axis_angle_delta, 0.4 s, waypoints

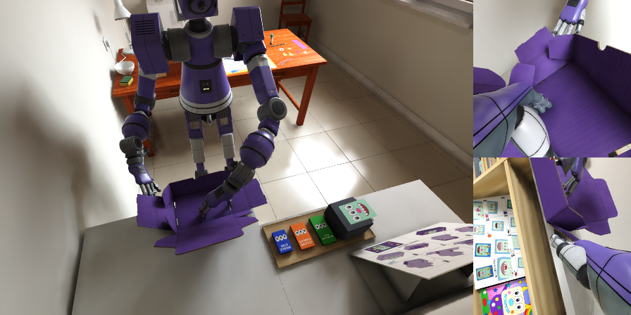R 374 -346 804, 39 -36 -85, 78 62 9, 28, tips 55 104 74, 26 141 100, 5 152 103, -18 145 97. L 506 -34 815, 3 -2 -100, -17 98 -2, 96, tips 16 10 123, 21 -106 124, 4 -106 125, -13 -107 121. Base. Camera 979 -36 1644, -66 12 -75, 19 98 -1

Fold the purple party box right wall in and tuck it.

right position: 2.3 0.9 2.9; rotation: 0.70 -0.19 -0.68 10.4; gripper: 2.9; thumb: 0.0 0.0 0.0; index: 0.0 0.3 -0.4; middle: -0.1 0.3 -0.3; ring: 0.0 -0.1 0.0
left position: -0.8 0.6 -2.0; rotation: 0.86 0.48 -0.18 4.0; gripper: 8.6; thumb: 0.2 -0.2 0.1; index: 0.0 0.0 0.0; middle: 0.3 1.2 0.3; ring: 0.0 0.0 0.0
base: 0.0 0.0 0.0
